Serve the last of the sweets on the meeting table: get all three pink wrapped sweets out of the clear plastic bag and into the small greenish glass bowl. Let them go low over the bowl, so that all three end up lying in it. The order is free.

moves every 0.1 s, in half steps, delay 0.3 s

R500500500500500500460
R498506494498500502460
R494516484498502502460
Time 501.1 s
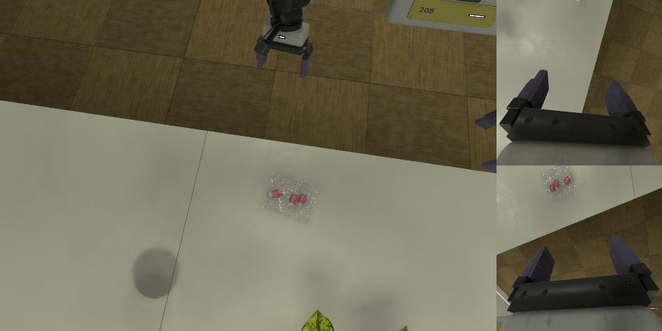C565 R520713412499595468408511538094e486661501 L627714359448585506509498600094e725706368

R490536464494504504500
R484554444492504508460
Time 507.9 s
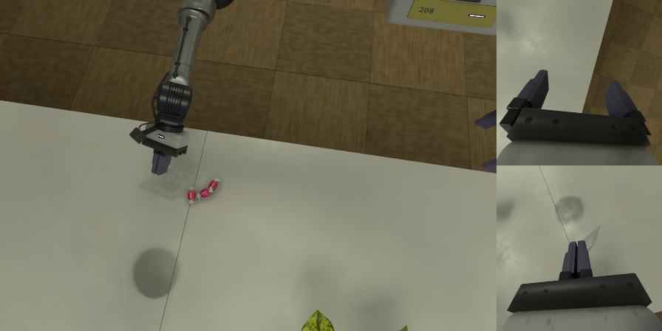C565 R441744361474566429410510543002e479701470 L627714359448585506509498600094e725706368

hold
hold
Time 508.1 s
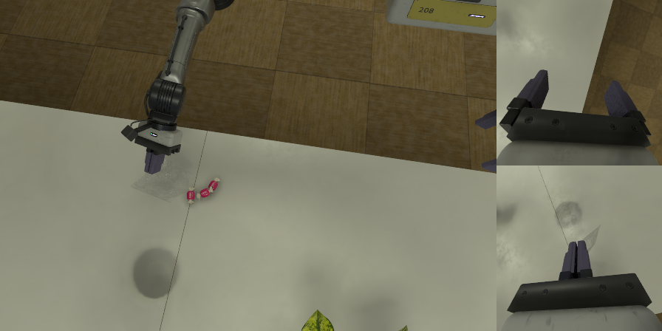C565 R439743361473565429410510543002e479701469 L627714359448585506509498600094e725706368

hold
hold
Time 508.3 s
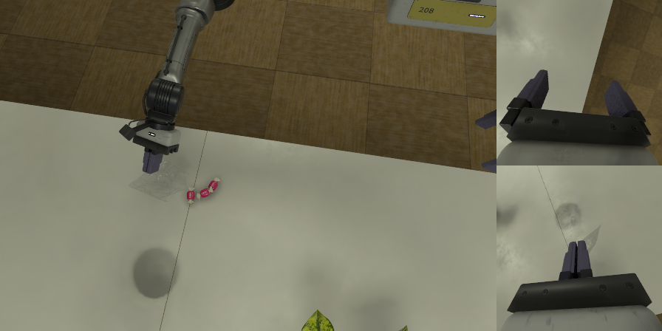C565 R439743360473565429410510543002e479701469 L627714359448585506509498600094e725706368

hold
hold
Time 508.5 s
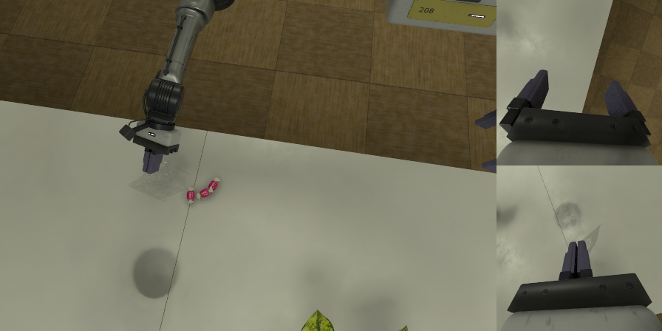C565 R439743360473565429410510543002e479701469 L627714359448585506509498600094e725706368

hold
R514502498
R534502496502500500500
R564506494504502500500
R586508492504502500500
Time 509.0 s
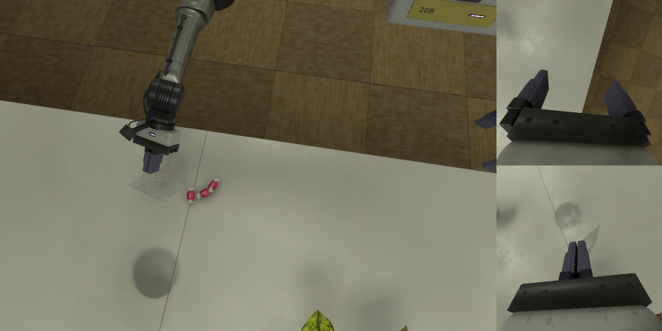C565 R439743360473565429410510543002e479701469 L627714359448585506509498600094e725706368

R602510490506502500500
R610508490506502500500
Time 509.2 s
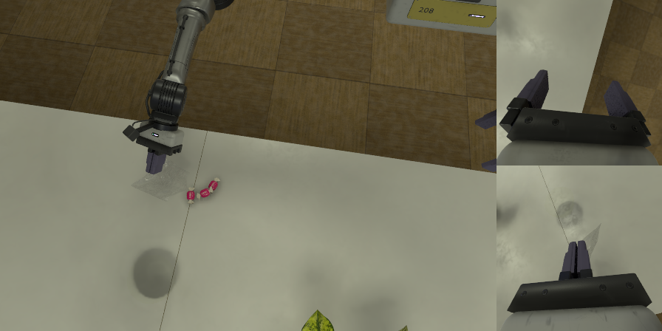C565 R446743360473566430411510544002e479700470 L627714359448585506509498600094e725706368

R614508490506502500500
R614510490506502500500
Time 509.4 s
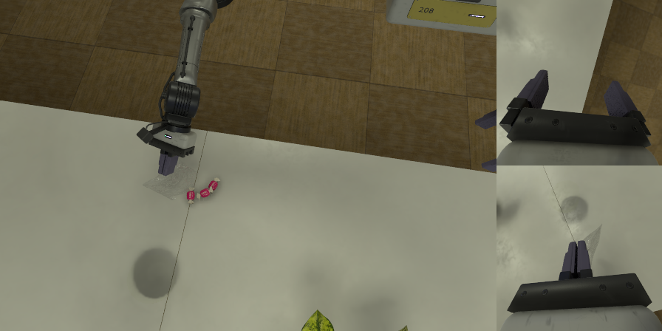C565 R456744359472568432411509545002e479700470 L627714359448585506509498600094e725706368

R614510488506502500500
R616510488506502500500
